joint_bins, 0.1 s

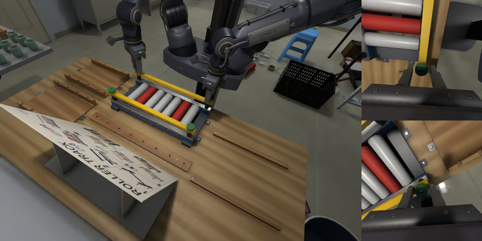R joints -42 27 -45 120 -2 41 26, 379 -204 913, 0 0 -100, -42 -91 0, 38. L joints 33 36 58 121 -57 64 -28, 369 157 913, 0 0 -100, -100 -4 0, 38. Torso joints 505. Camera 878 279 1372, -57 -27 -77, -50 86 7

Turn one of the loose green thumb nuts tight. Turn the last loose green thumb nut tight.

137 126 140 128 119 128 92 88 124 126 123 128 131 125 171 89 129
